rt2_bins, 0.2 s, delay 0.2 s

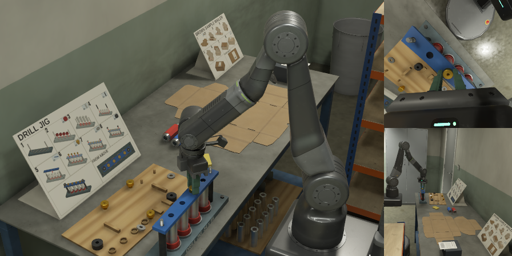R 423 74 150, 0 0 -100, -77 64 0, 25. Base. Camera -183 1198 1147, 41 -75 -53, -88 -48 0

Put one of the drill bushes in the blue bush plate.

0 128 128 128 128 128 128 163 128 128 128
